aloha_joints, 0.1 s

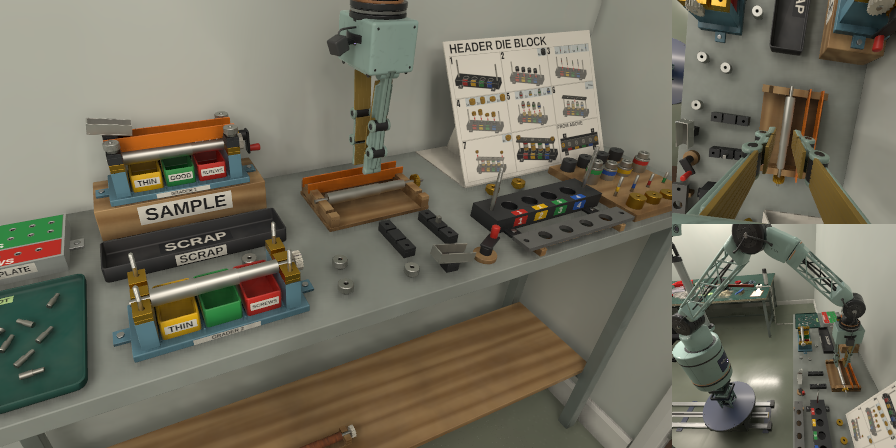R joints 11 49 83 1 50 78, 912 -165 106, -1 1 -100, 100 0 -1, 31. Torso joints 147. Base. Camera 235 219 472, 75 -36 -56, -42 -91 3
[0.189, 0.850, 1.440, 0.014, 0.864, 1.369, 0.18, 0.147, 0.000, 0.000, 0.000]

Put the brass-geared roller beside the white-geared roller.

[0.190, 0.851, 1.441, 0.002, 0.849, 1.376, 0.18, 0.147, 0.000, 0.000, 0.000]
